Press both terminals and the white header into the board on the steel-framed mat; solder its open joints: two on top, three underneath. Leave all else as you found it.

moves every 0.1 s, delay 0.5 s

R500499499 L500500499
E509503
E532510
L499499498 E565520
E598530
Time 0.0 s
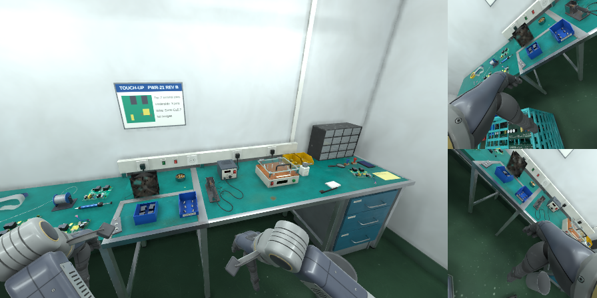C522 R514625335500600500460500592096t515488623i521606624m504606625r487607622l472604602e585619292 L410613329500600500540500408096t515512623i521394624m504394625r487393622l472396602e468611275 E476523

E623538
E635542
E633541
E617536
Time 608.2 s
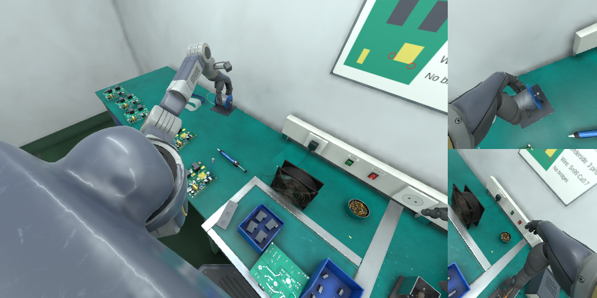C549 R608601272506599516535483592096t515478617i521616618m504616620r487617616l473611598e604555160 L499614427506598484443490418041t516483624i524427625m506427625r490457556l478458551e452584347 E546549

L497504496500502501500
L493513494500503501500
L490521493500503500500
L489524493500504500500e494511493
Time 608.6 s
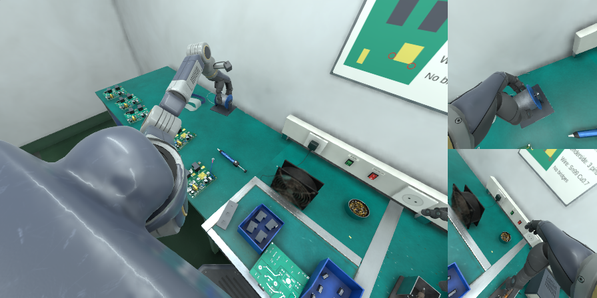C549 R608601272506599516535483592096t515478617i521616618m504616620r487617616l473611598e604555160 L499614427506598484443490418041t515483624i524427625m506427625r490457556l478458551e452584347 E546549

L489525492500504500500e494511493
L489525492500504500500e496512492
L489525492500504500500e498512493
L489524493500504500500e498509494
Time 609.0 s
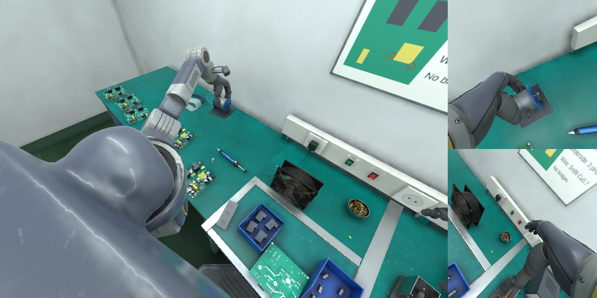C549 R608601272506599516535483592096t515478617i521616618m504616620r487617616l473611598e604555160 L497621426505598483441489420041t515483624i524427625m506427625r490457556l478458551e451588345 E546549

L491523494500504500500
L494521495
L497519497
L498517498
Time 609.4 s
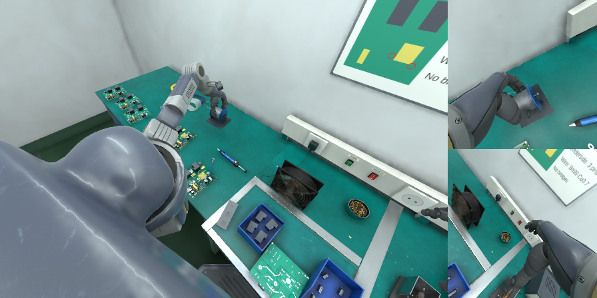C549 R608601272506599516535483592096t515478617i521616618m504616620r487617616l473611598e604555160 L492632424504598483436489424041t515483624i524427625m506427625r490457556l478458551e449592342 E546549

L500516498
L500514498
L500509498
L500506498501501500500
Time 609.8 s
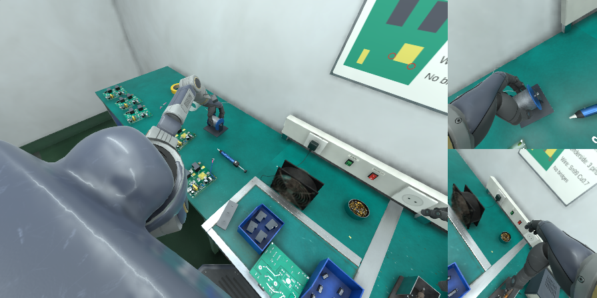C549 R608601272506599516535483592096t515478617i521616618m504616620r487617616l473611598e604555160 L489645422503598482433489426041t515483624i524427625m506427625r490457556l478458551e449598339 E546549

L500504499
L500506498t504467491i498517496m499517494
Lt501488498i499506499m500506498
Lt500501500i500499500m500499500
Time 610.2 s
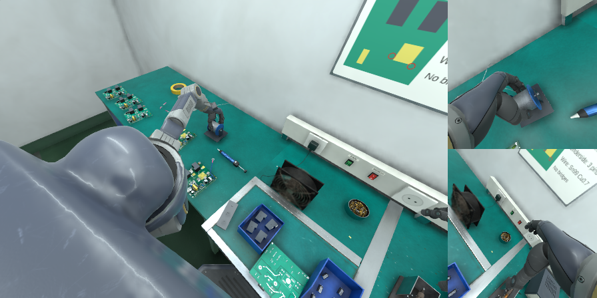C549 R608601272506599516535483592096t515478617i521616618m504616620r487617616l473611598e604555160 L489653422503598482433489426041t515483624i524427625m506427625r490457556l478458551e450600338 E546549

Lt500502500i500498500m500498500
Lt500503500i500497500m500497500
Lt500503500i500496500m500496500
L499500499t500509499i500489500m500489500r500500503l500502504
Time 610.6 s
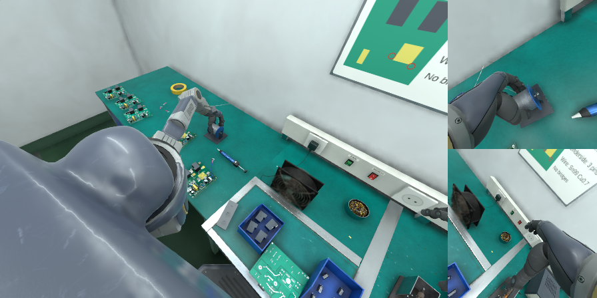C549 R608601272506599516535483592096t515478617i521616618m504616620r487617616l473611598e604555160 L489656422503599483432490427042t515484624i524426625m506427625r490457556l478458551e451600338 E546549

Lt500509500i500489500m500489500r500501504l500501503
Lt500506500r500502507l501502506
Lr500501504l501500503
Lr500499503l500500503
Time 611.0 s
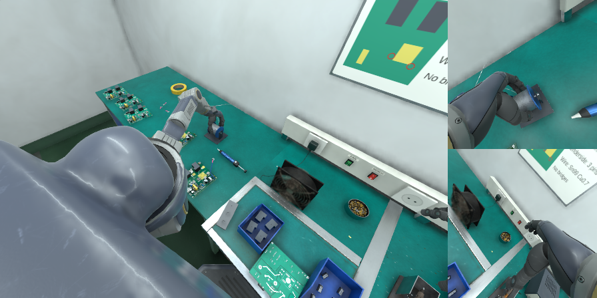C549 R608601272506599516535483592096t515478617i521616618m504616620r487617616l473611598e604555161 L489656422503599483432490427049t515487625i524423625m506423626r490457556l478458551e451600338 E546549

Lt500499500r500500502l500500502
Lr500500502
hold
Lr500500501l501500501
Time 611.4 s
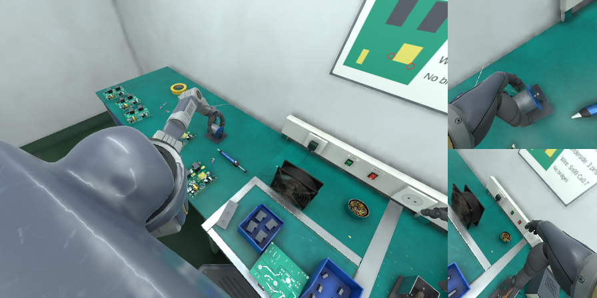C549 R608601272506599516535483592096t515478617i521616618m504616620r487617616l473611598e604555161 L489656422503598483433490427068t515496624i524412625m506412626r490459562l478460556e451600338 E546549

Lr500501501
Lr500501501
Lr500501501l500501501
Lr500501501
hold
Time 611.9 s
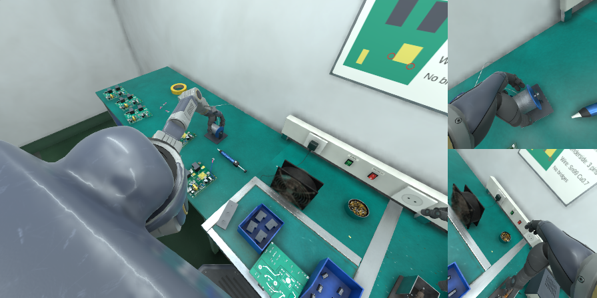C549 R608601272506599516535483592096t515478617i521616618m504616620r487617616l473611598e604555161 L489656422503598483433490427068t515495624i524412625m506412626r490459564l478460558e451600338 E546549

Lr500500501
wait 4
L500501499
hold
hold
L500492499
L500482499
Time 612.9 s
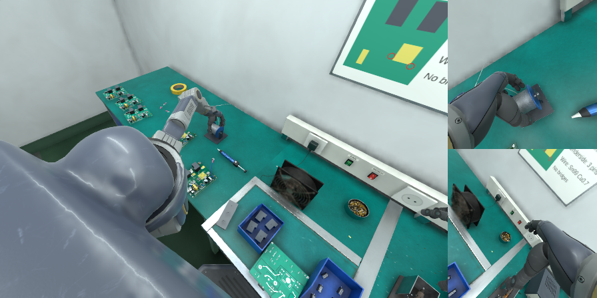C549 R608601272506599516535483592096t515478617i521616618m504616620r487617616l473611598e604555161 L489656422503599483432490427068t515495624i524412625m506412626r490460566l478461560e451600339 E546549

L499474500
L499471499
L499470495e491494501
L499471489r500500499e487497498
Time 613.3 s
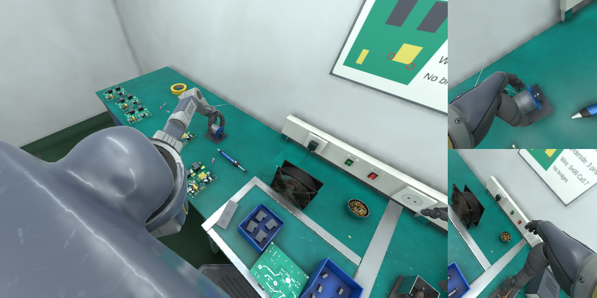C549 R608601272506599516535483592096t515478617i521616618m504616620r487617616l473611598e604555161 L489655422503598483432489427068t515495624i524412625m506412626r490460566l478461560e451600339 E546549

L498471480
L497471473
L497474473
L498479477
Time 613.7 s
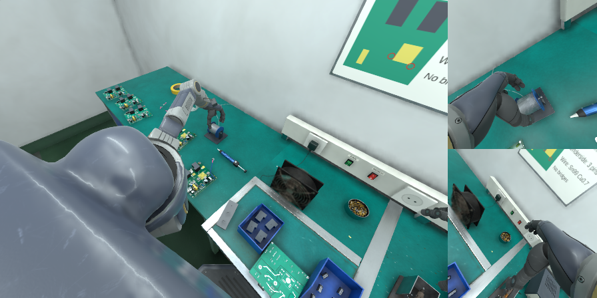C549 R608601272506599516535483592096t515478617i521616618m504616620r487617616l473611598e604555161 L489645422503599483433490427068t515495624i524412625m506412626r490460567l478461560e449598339 E546549

L498484483499500500500
L499489487
L499494493
hold
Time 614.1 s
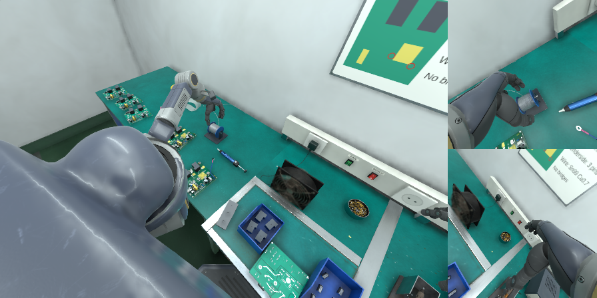C549 R608601272506599516535483592096t515478617i521616618m504616620r487617616l473611598e604555161 L488631412503599484433490427068t515495624i524412625m506412626r490460566l478461560e441601334 E546549

hold
hold
B499500500
B493499500
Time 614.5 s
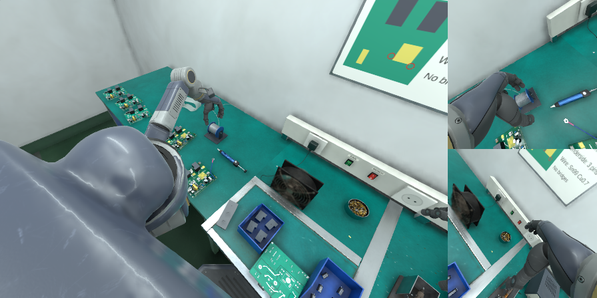C549 R608601272506599516535483592096t515478617i521616618m504616620r487617616l473611598e604555161 L487627407503599483433489427068t515495624i524412625m506412626r490460566l478461560e439602332 E546549

B482498500
B470496501
B458495501
B449494501
B442493501
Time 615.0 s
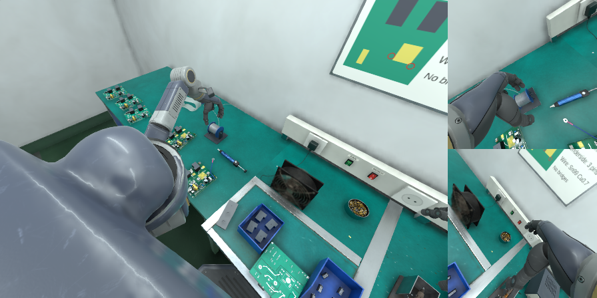C549 R608601272506599516535483592096t515478617i521616618m504616620r487617616l473611598e604555160 L487627407503598483433489427068t515495624i524412625m506412626r490460566l478461560e438602331 E546549

B439493501
B438493501
B440493501
B444493501
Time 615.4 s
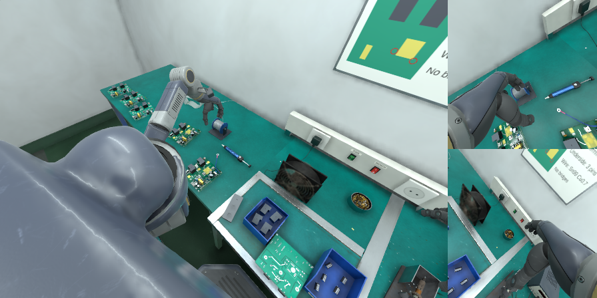C549 R607601271506599516535483592096t515478617i521616618m504616620r487617616l473611598e603555159 L486627406503598482433489427068t515495624i524412625m506412626r490460566l478461560e438602330 E546549

B451494501
B460495501
B471496501
L501501501 B483498500
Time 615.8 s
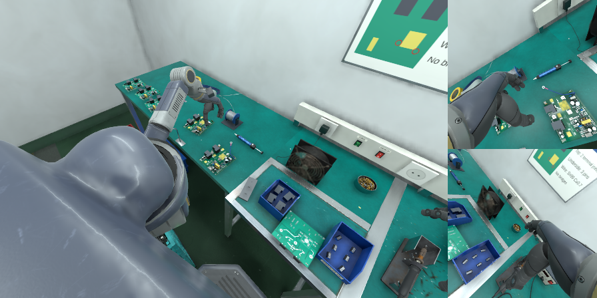C549 R608601272506599516535483592096t515478617i521616618m504616620r487617616l473611598e604555161 L487626407503598483433489427068t515495624i524412625m506412626r490460566l478461560e439602332 E546549

hold
hold
hold
hold
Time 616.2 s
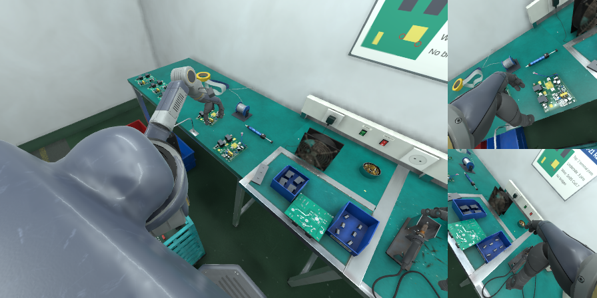C549 R608601272506598516535483592096t515478617i521616618m504616620r487617616l473611598e605555161 L488626408503598483433490427068t515495624i524412625m506412626r490460566l478461560e439602332 E546549

hold
hold
hold
hold
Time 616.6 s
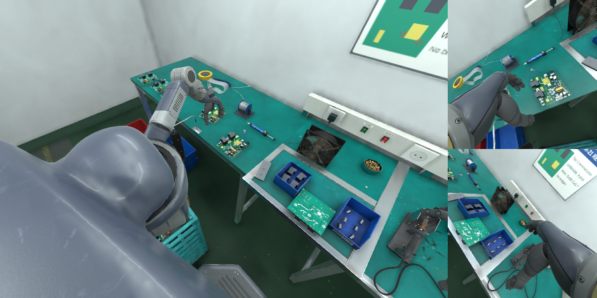C549 R608601272506599516535483592096t515478617i521616618m504616620r487617616l473611598e604555161 L487627407503598483433489427068t515495624i524412625m506412626r490460566l478461560e439602332 E546549

hold
hold
E495500
E474500
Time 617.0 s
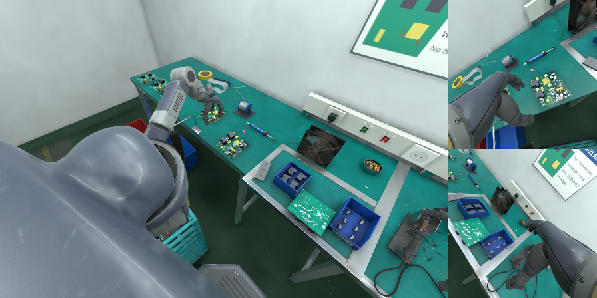C549 R608601272506599516535483592096t515478617i521616618m504616620r487617616l473611598e604555161 L487626407503598483433489427068t515495624i524412625m506412626r490460566l478461560e439602332 E546549

E442499
E411498
E393497
E394497
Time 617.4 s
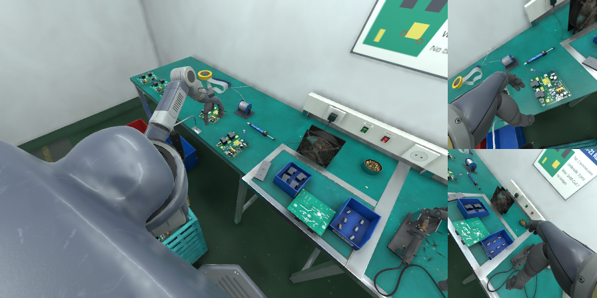C549 R608601272506599516535483592096t515478617i521616618m504616620r487617616l473611598e604555161 L487627407503598483433489427068t515495624i524412625m506412626r490460566l478461560e439602332 E546549

E416498
E449499
hold
hold
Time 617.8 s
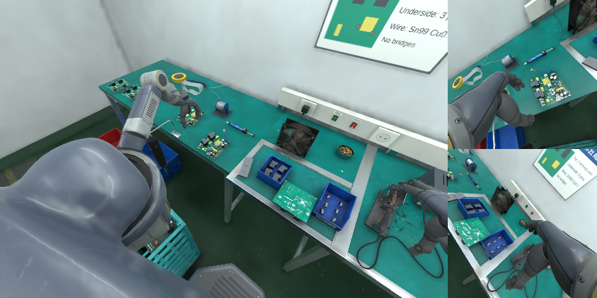C549 R594601299502599517510483598096t515478617i521616618m504616620r487617616l473611598e619555190 L443627399507598484453489412068t515495624i524412625m506412626r490460566l478461560e416602314 E531549

hold
hold
hold
hold
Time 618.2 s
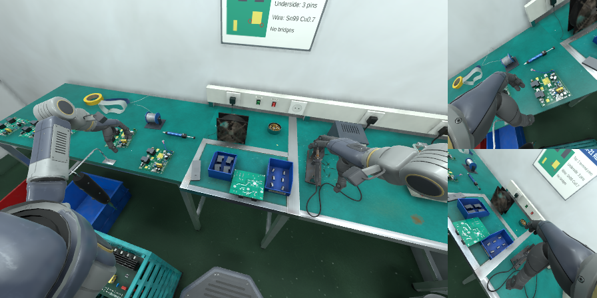C548 R566601327496599517477483596096t515478617i521616618m504616620r487617616l473611598e626555234 L390627370512598487486489402068t515495624i524412625m506412626r490460566l478461560e393602282 E511549

hold
hold
hold
hold
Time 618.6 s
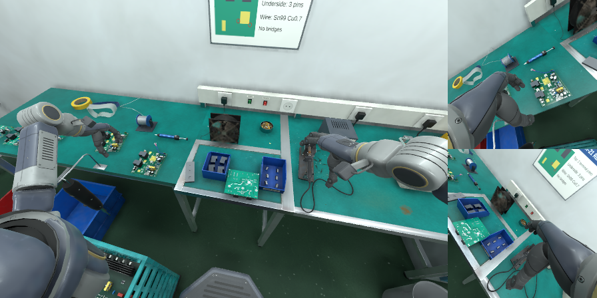C548 R565601328496599517475483595096t515478617i521616618m504616620r487617616l473611598e626555236 L388627369513598488487489401068t515495624i524412625m506412626r490460566l478461560e392602280 E510549

hold
hold
hold
hold
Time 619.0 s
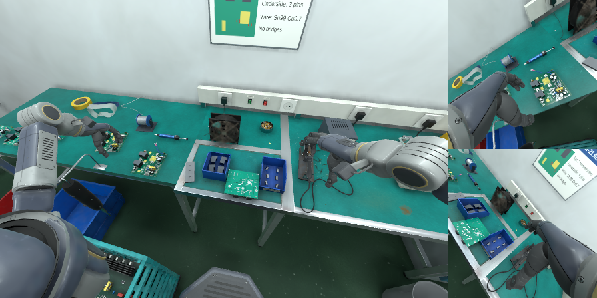C548 R565601328496599517475483595096t515478617i521616618m504616620r487617616l473611598e626555236 L388627369513598488487489401068t515495624i524412625m506412626r490460566l478461560e392602280 E510549

hold
hold
hold
hold
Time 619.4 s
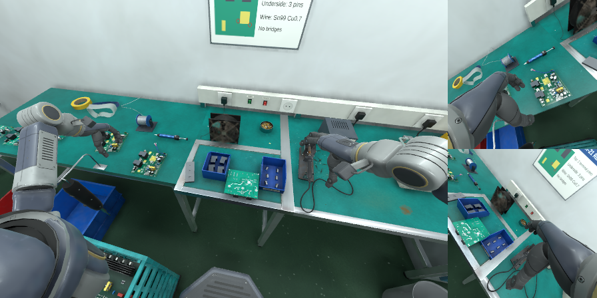C548 R565601328496599517475483595096t515478617i521616618m504616620r487617616l473611598e626555236 L388627369513598488487489401068t515495624i524412625m506412626r490460566l478461560e392602280 E510549

done
